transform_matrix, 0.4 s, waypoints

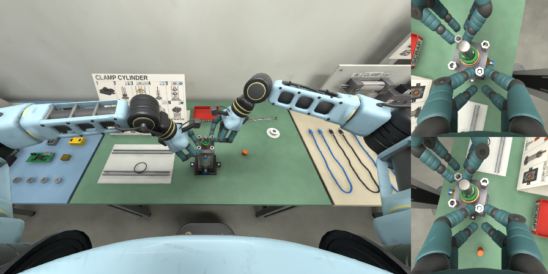R 433 -43 189, -9 44 -89, 98 20 0, 11, tips 19 -13 131, 19 14 131, -19 11 130, -19 -11 131. L 379 42 188, 9 -44 -89, -98 -20 0, 11, tips 19 14 131, 19 -13 131, -19 -11 131, -19 12 131. Base. Head 0 54. Camera 127 0 617, 58 0 -81, 0 -100 0
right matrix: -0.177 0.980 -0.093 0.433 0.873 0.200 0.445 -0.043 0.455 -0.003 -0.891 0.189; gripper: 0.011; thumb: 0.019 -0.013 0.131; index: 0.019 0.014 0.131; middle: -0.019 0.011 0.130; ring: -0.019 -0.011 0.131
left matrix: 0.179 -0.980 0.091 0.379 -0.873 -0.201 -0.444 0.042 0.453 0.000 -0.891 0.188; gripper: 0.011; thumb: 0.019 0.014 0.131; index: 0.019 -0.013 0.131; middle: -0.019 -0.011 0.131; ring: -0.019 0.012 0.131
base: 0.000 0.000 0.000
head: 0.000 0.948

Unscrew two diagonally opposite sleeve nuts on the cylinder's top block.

right matrix: -0.333 0.927 -0.175 0.436 0.826 0.376 0.420 -0.042 0.455 -0.005 -0.890 0.190; gripper: 0.000; thumb: 0.018 0.003 0.124; index: 0.019 -0.010 0.119; middle: -0.019 -0.012 0.118; ring: -0.019 0.012 0.119
left matrix: 0.337 -0.926 0.170 0.376 -0.826 -0.377 -0.420 0.041 0.453 0.001 -0.892 0.187; gripper: 0.000; thumb: 0.019 -0.002 0.124; index: 0.019 0.011 0.118; middle: -0.019 0.012 0.118; ring: -0.019 -0.012 0.119
